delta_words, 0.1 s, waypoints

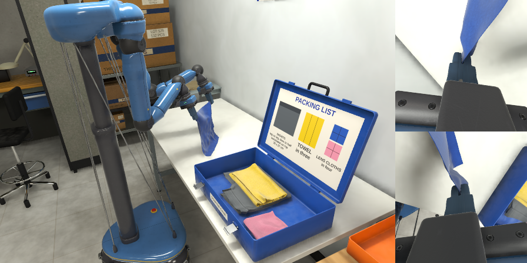R -57 602 1454, 34 94 -4, 86 -33 -39, 2. L 47 603 1694, 34 94 -4, -86 33 38, 2. Base. Camera 850, -3 43 90, 100 7 0

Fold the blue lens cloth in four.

R left 9 down 7 away 3 close 2 L left 8 down 6 away 3 tipright 1 open 2 B500500500
